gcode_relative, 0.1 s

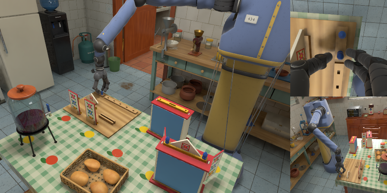R 508 -903 65, 0 -1 -100, -99 10 0, 30, tips 0 -27 177, 15 26 178, -15 25 178. Base. Camera 1488 8 880, -74 -40 -55, -50 86 6

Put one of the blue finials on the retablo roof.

G91 G1 X0.4 Y0.1 Z-3.0 A0.0 B0.0 C0.0 S23.2
